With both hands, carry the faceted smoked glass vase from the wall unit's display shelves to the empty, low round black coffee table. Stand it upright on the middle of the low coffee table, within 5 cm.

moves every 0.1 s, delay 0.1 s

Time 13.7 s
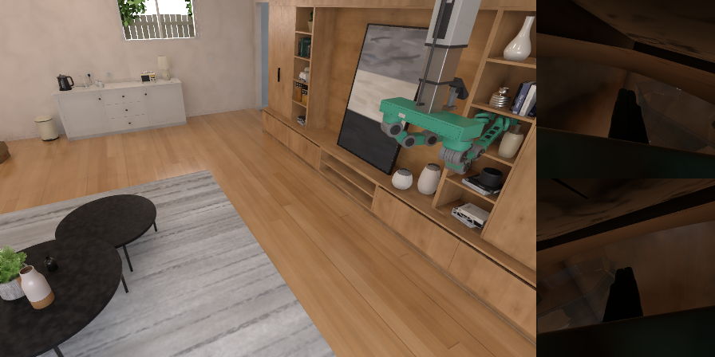C530 R952666782579496561561500421000e829694690 L928666812571497570570500429000e794701760

hold
hold
hold
R491499512 L507499486
R490496512 L507496485
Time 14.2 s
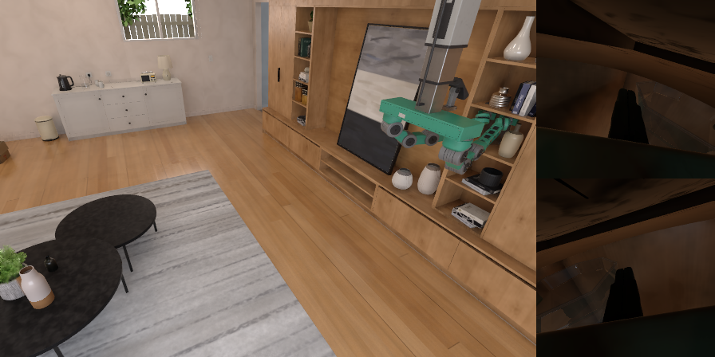C530 R952666782580496560560500420000e829694690 L928666812570497571571500430000e795700760

R485493510 L505493481
R479491505 L499492476
R471490501 L491492472
R464489499 L484496468
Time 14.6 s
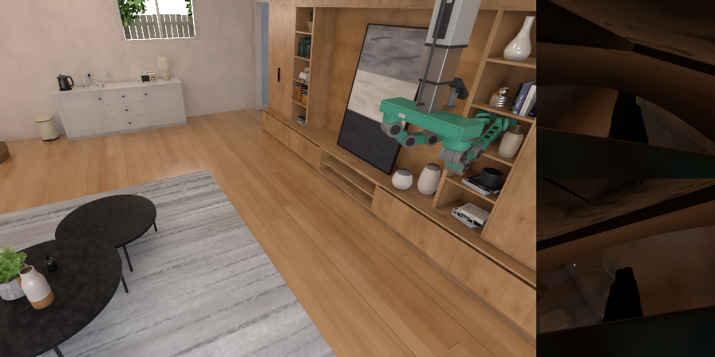C530 R951666780581497559559500419000e828696689 L927665811570497571571500430000e794701759

R458491498501495499500 L479497467500505499500
R455492497501494499500 L475497466500506499500
R451492496501494498500 L471497465
R449492495501494498500 L468497465501506499500
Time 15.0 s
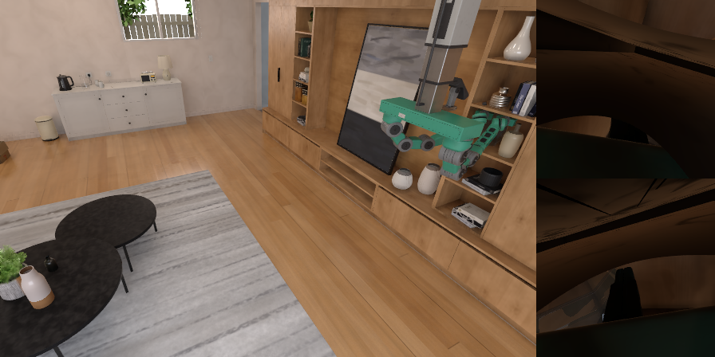C530 R940666774580498560560501420000e820705684 L916664804571498571571500429000e788711756

R447493493501494498500 L465498465
R446492491 L464499466500506499500
R445492490 L463499467500506499500
R446492489501497498500 L464499468501506499500
